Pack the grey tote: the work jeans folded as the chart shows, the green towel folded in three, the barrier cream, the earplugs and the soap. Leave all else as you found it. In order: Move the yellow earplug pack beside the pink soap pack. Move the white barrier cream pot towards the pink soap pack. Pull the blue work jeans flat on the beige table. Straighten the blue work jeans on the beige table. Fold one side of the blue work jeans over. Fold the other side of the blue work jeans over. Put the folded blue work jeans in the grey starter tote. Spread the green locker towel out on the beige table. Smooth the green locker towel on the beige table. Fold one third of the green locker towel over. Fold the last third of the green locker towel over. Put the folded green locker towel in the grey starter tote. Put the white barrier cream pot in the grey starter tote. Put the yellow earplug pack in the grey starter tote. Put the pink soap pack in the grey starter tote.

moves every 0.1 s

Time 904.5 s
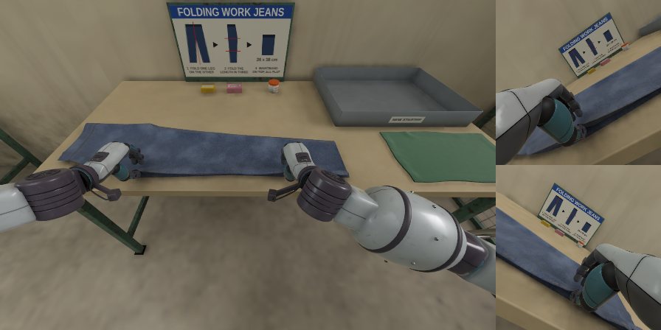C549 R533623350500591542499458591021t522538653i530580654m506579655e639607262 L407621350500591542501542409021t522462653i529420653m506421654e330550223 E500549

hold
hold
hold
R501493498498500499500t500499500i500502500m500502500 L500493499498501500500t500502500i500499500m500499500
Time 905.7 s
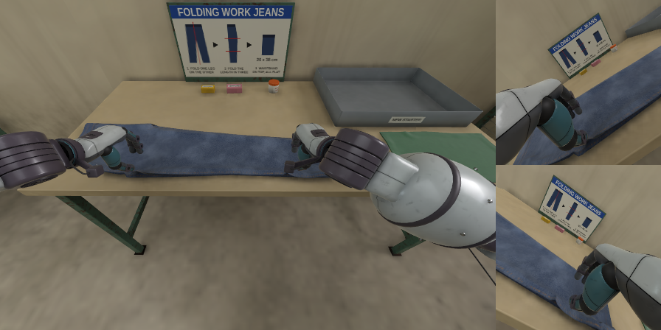C549 R540606347500596527499473596037t521529653i530587655m506587655e643597268 L411608348502596529491529405039t521471653i530412655m506412654e329546224 E500549

R521482499495501500500t500499500i500501500m500501500 L508488501496505501500t500502500i500498500m500498500
R524483499495501500500t500497500i500503500m500503500 L509489502496505501500t500502500
R527485500495500500500t500498501i500501500m500501500e520475489 L510489502497506501500t500502500i500498500m500498500
R530485500495500500500t500497501i500502500m500503500e523472485 L510490502497506501500t500502500
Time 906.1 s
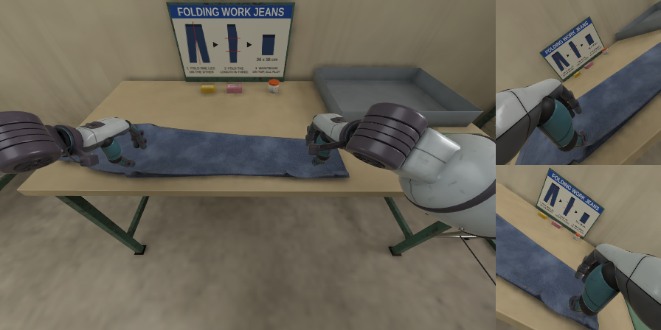C549 R549600347501598522499478598042t521527653i530589655m506589655e650588265 L414604349502597524484524404042t521473653i530410655m506410654e330547226 E500549

R533486499495500500500t500499500m500501500 L512491502496506500500t500502500i500498500m500498500
R536487499495500500500t500498500i500503500m500502500 L513491503496506500500t500502500
R538488500495500500500t500500499i500501500m500500499 L513492503497506501500t500502500i500498500m500498500
R541489500495500500500t500498500i500502500m500502500 L514493504497506501500t500502500e503505515
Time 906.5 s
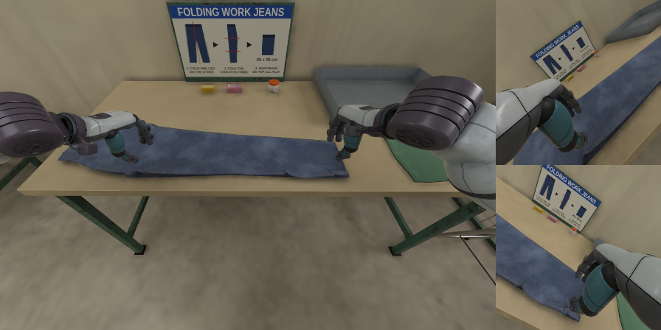C549 R565594346501599514499486599045t521525653i530591655m506591654e659577256 L420600350504598519474519405047t521476653i530408655m506408654e331550231 E500549

R544490500495500501500t500499500i500501500m500501500 L514495504496506501500t500502500i500498500m500498500
R547491500496500501500t500497500i500503500m500503500 L515494505496505501500t500502500
R550493500496500500500t500499500i500501500m500501500 L517496505496505501500m500498500
R553494500495500500500t500497500i500502500m500503500 L518496506497506501500t501502500i500498500
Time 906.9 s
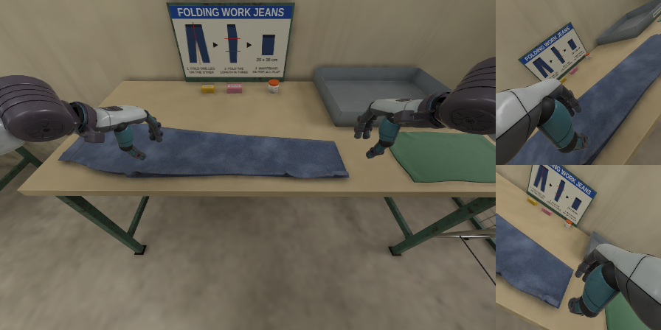C549 R585591346501600507499493600050t521523653i530594655m506593655e668562242 L427598352504599513467513407051t521477653i530406655m506406654e333554239 E500549

R554495500495501500500t500499500m500501500 L517497506497506500500m500498500
R551496500496501500500t500497500i500502500m500503500 L516498506497505500500t500502500i500498500
R546497500497500500500t500499500i500501500m500501500 L515499506497504501500
R536498501498500500500t500498500i500502500m500502500 L512499505498503501500t500502500i500499500m500499500
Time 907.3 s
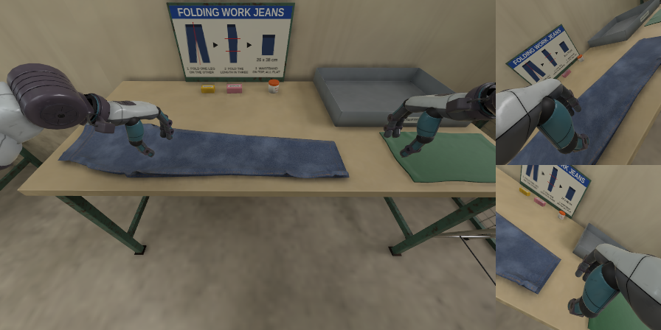C549 R605589346501600501499499600054t521521653i530595655m506596655e673546228 L433597354504600509460509409055t521479653i530404655m506404654e336558247 E500549

R526499501498500500500 L508500504499502500500
R514500500 L504500502499501500500
hold
hold
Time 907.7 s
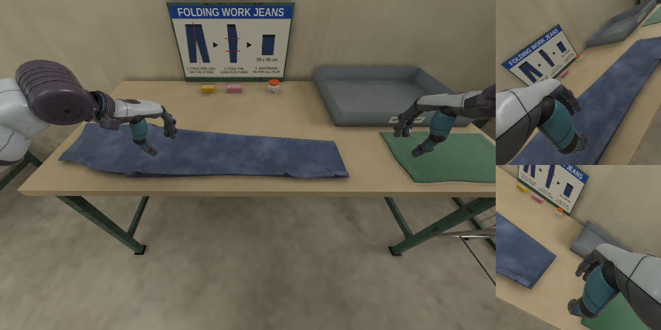C549 R610589346501600500499500600056t521520653i530596655m506597655e674541224 L435597355504600507459508409056t521480653i530404655m506404654e337559251 E500549

hold
L509500502500503500500
L519500503500505500500
L530501505500507501500e512508526
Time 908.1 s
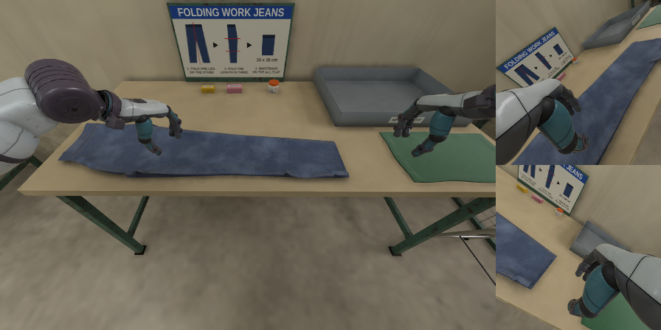C549 R610589346501600500499500600056t521520653i530596655m506597655e674541224 L438597355504600507455508411056t521480653i530404655m506404654e338561254 E500549

L538501506500509501500i500499500
L545501507499511501500
L548502507499512501500
L549503507499512501500
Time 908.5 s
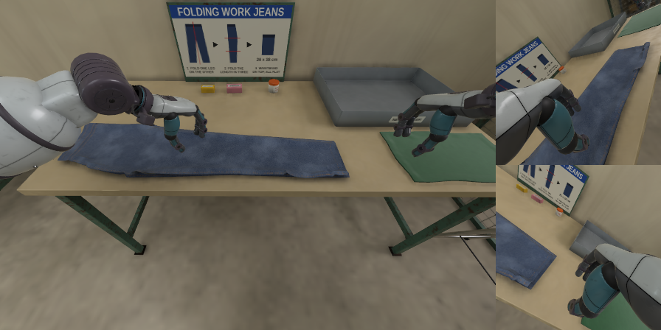C549 R610589346501600500499500600056t521520653i530596655m506597655e674541224 L458598358503600505441506420057t521480653i530403655m506404654e347566269 E500549

L548503507499512501500m500499500
L549503507499512501500e530509538
L549504506500512501500
L549504506500512500500
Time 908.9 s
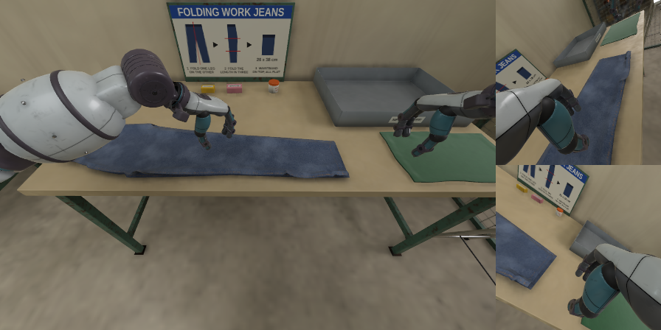C549 R610589346501600500499500600056t521520653i530596655m506597655e673541224 L476599361502600504429504430057t521480653i530403655m506403654e359571285 E500549

L548505505499512500500t500501500i500499500
L548505506499512501500
L548505506500512501500e537504531
L549506505500512501500e537503529
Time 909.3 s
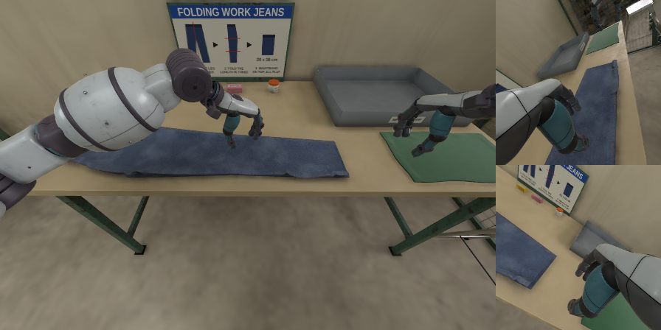C549 R610589346501600500499500600056t521520653i530596655m506597655e673541224 L499602364501600502417502445058t521481653i530403655m506403654e375574299 E500549

L548505505500512500500t500501500m500499500e539503527
L548505505499512500500
L548505505499512501500
L548507504500512501500
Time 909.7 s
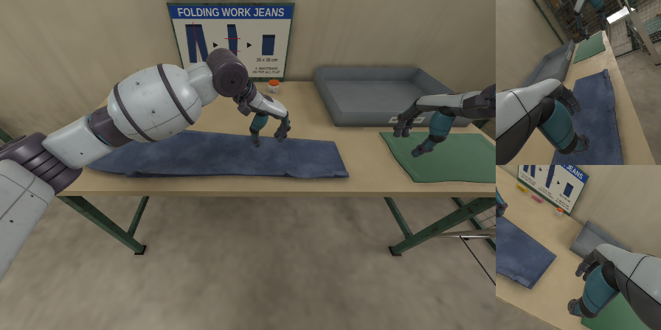C549 R610589346501600500499500600056t521520653i530596655m506597655e674541224 L519604366500600500408500460059t521482653i530403655m506402654e392576310 E500549

L549507504500512500500
L548507504500511500500e541501518
R500500500 L548507504501510500500
L547508504501510499500
